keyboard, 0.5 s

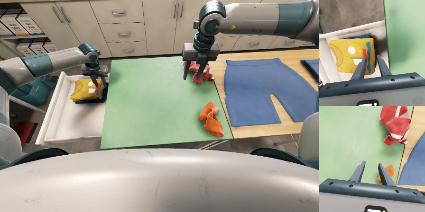R 155 470 396, 0 100 0, 100 0 0, 50. L -387 671 491, -18 98 -1, 98 18 6, 40. Base. Head 0 63. Camera 1468, 0 89 45, 100 0 0

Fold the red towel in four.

L> d3 r2 l4
